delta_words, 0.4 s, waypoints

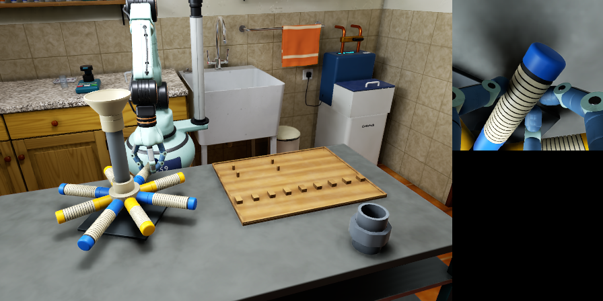R -258 523 944, -2 99 -10, 97 0 -24, 28, tips 0 -29 146, 13 13 142, -11 14 142. Base. Camera 594, -1 44 90, 100 2 0

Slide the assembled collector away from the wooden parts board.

R up 1 near 7 ccw 1 close 15t500533483i475479480m522480482 B500500500
